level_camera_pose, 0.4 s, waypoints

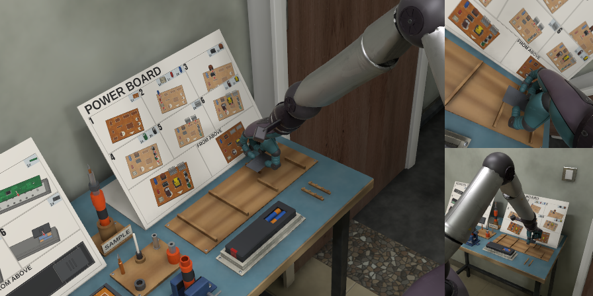R 7 851 1052, -1 100 -1, -71 0 70, 19, tips 17 22 107, 18 68 108, 6 43 71, -10 40 63, -22 39 57. Camera 903, -6 60 80, 100 9 0
R502713513499600499429500570019t500500500i500500500m500500500r500500500l500500500

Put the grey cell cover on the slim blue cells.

R505712488497600497430500571017t500501499i500498499r500501500
